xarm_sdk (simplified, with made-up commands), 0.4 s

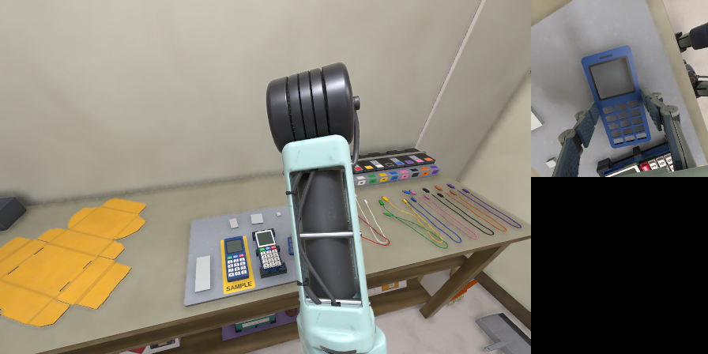R 417 -165 51, 1 0 -100, -97 24 -1, 70. Base. Camera 5 112 659, 79 -21 -57, -25 -97 0
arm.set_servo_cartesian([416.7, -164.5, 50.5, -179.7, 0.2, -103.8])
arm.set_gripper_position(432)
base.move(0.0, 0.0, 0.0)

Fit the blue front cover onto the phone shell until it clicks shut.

arm.set_servo_cartesian([426.2, -105.2, 76.9, -180.0, -0.1, -65.2])
arm.set_gripper_position(377)
